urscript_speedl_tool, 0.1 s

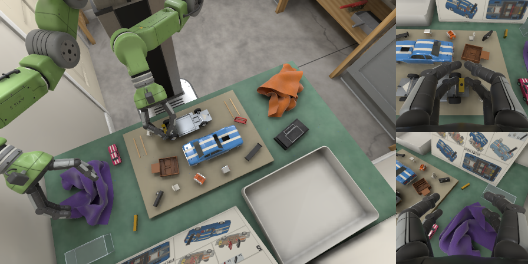R -319 496 23, 64 67 -38, -51 0 -86, 83, tips 18 -49 147, 18 50 147, -18 50 147, -18 -50 147. L -121 553 209, 29 67 -69, -92 0 -39, 3, tips 18 11 145, 18 -8 145, -18 -12 146, -18 12 146. Base. Camera 643, -3 94 35, 100 3 0

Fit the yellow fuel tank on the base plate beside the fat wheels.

speedl(in_tool([0.000, 0.000, 0.000, 0.00, 0.00, 0.00]), a=5) # right
rq_move(86) # right
set_thumb([0.000, 0.000, 0.000]) # right
set_index([0.000, 0.000, 0.000]) # right
set_middle([0.000, 0.000, 0.000]) # right
set_ring([0.000, 0.000, 0.000]) # right
speedl(in_tool([0.004, -0.002, 0.000, 0.02, 0.01, -0.05]), a=5) # left
rq_move(255) # left
set_thumb([0.000, -0.050, -0.026]) # left
set_index([0.000, 0.067, -0.030]) # left
set_middle([0.000, 0.065, -0.036]) # left
set_ring([0.000, -0.065, -0.036]) # left
set_base([0.000, 0.000, 0.00])
